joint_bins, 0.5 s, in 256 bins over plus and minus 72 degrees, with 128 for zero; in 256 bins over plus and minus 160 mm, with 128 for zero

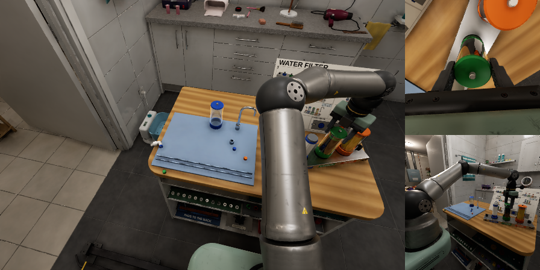R joints -19 61 -74 87 60 78 158, 578 -215 149, 0 0 -100, -62 -78 0, 56. Torso joints 505. Base. Camera 8 167 712, 63 14 -77, 22 -98 0

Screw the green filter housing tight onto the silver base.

128 128 128 128 128 128 129 156 128 128 128 128
